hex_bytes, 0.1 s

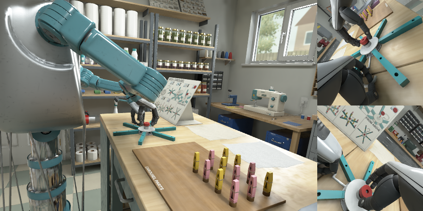R -44 264 911, -1 100 -1, 95 1 31, 38, tips 14 20 125, 22 72 126, 3 72 127. L -104 321 1031, 0 100 0, -79 0 62, 0, tips 18 -36 106, 21 -53 108, 7 -44 63. Base. Camera 316, 1 19 98, 100 -5 0

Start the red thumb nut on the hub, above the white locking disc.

8008008008077F756390C80681C7FA80C7FA7F98177FC7F8800800800800800800FFF800800800800800800800800800800800800
